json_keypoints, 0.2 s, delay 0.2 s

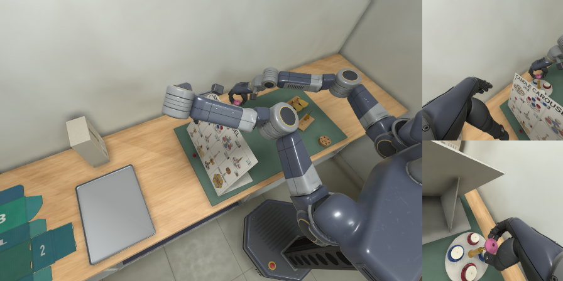R 679 -33 154, 0 0 -100, 91 42 1, 30, tips 15 25 124, 24 69 125, 7 71 125, -10 43 56, -22 42 50. L 601 290 418, 2 -23 -97, -93 35 -10, 96, tips 15 12 123, 21 -106 124, 4 -106 125, -13 -107 122, -28 -104 102. Base. Camera 198 537 981, 39 -33 -86, -60 -80 4
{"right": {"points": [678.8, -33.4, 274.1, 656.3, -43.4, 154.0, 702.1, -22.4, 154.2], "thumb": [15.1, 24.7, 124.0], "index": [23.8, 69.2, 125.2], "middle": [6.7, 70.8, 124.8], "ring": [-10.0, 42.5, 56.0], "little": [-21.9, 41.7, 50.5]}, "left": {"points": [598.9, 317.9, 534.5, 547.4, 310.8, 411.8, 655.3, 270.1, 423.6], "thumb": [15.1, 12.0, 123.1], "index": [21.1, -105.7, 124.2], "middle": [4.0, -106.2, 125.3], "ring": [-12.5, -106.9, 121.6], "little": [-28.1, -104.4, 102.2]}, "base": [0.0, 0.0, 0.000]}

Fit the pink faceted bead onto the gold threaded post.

{"right": {"points": [677.7, -32.5, 257.7, 661.4, -39.0, 137.7, 694.4, -25.0, 137.8], "thumb": [16.1, 39.8, 120.2], "index": [22.7, 61.4, 123.5], "middle": [6.4, 62.5, 122.2], "ring": [-10.5, 42.0, 56.6], "little": [-21.5, 41.7, 50.3]}, "left": {"points": [599.1, 317.8, 534.4, 547.5, 310.7, 411.7, 655.5, 270.0, 423.5]}, "base": [-0.1, 0.1, 0.000]}
